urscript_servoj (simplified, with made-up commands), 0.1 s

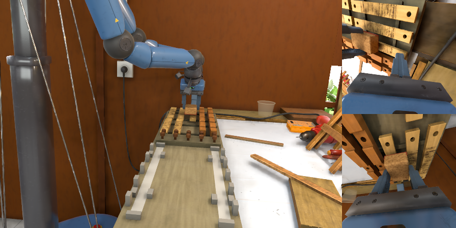R joints -29 16 72 19 -72 -52, 498 93 89, 9 41 -91, -98 21 0, 50. L joints 11 24 57 25 -92 -25, 537 208 73, -10 -44 -89, 20 87 -45, 0. Torso joints 814. Base. Camera 241 -1128 349, 13 96 -24, 99 -13 4
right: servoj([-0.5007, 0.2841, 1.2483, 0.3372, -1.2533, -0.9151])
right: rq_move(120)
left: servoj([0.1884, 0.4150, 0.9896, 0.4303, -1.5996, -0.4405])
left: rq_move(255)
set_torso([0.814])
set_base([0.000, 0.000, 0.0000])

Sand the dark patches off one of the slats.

right: servoj([-0.5002, 0.2861, 1.2352, 0.3386, -1.2433, -0.9197])
right: rq_move(147)
left: servoj([0.1880, 0.4189, 0.9730, 0.4301, -1.5877, -0.4454])
